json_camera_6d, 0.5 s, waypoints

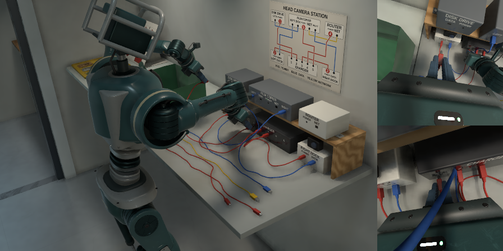R 265 1 1854, 56 55 62, 50 37 -78, 11. L 66 -207 1863, 56 55 62, 51 36 -78, 11. Base. Camera 933, -9 -88 -46
{"right": {"position": [0.265, 0.001, 1.854], "rotation": [0.658, -0.749, 0.071, 0.504, 0.368, -0.781], "gripper": 0.011}, "left": {"position": [0.066, -0.207, 1.863], "rotation": [0.653, -0.754, 0.074, 0.506, 0.361, -0.783], "gripper": 0.011}, "base": [0.000, 0.000, 0.000]}

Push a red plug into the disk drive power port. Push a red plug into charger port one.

{"right": {"position": [0.281, -0.003, 1.861], "rotation": [0.658, -0.750, 0.071, 0.503, 0.368, -0.782], "gripper": 0.000}, "left": {"position": [0.066, -0.207, 1.863], "rotation": [0.653, -0.754, 0.074, 0.506, 0.361, -0.783], "gripper": 0.000}, "base": [0.000, 0.000, 0.000]}
